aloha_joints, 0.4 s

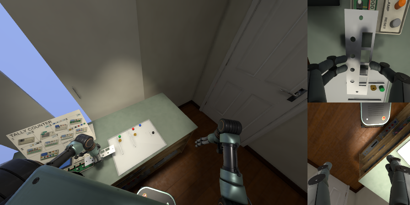R joints 10 5 106 5 -115 -89, 452 -259 1014, 0 0 -100, 0 100 0, 126, tips 0 -75 146, 12 74 147, -12 74 147. L joints -26 44 95 44 -68 -135, 278 463 855, -1 -1 -100, 75 66 -1, 47, tips 0 32 134, 12 -32 134, -12 -32 134. Torso joints 902. Base. Head 14 46. Camera 131 20 1664, 68 16 -72, 23 -97 0
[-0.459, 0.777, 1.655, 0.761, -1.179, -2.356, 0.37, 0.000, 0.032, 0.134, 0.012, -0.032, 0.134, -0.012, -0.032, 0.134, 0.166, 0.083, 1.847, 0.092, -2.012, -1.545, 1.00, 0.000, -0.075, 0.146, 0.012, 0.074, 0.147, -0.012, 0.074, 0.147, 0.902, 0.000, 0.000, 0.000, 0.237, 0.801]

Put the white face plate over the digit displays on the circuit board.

[-0.634, 0.959, 1.535, 0.994, -0.926, -2.461, 0.25, 0.000, 0.015, 0.126, 0.012, -0.019, 0.130, -0.012, -0.018, 0.129, 0.166, 0.084, 1.848, 0.092, -2.012, -1.545, 1.00, 0.000, -0.075, 0.146, 0.012, 0.074, 0.147, -0.012, 0.074, 0.147, 0.902, 0.000, 0.000, 0.000, 0.237, 0.801]
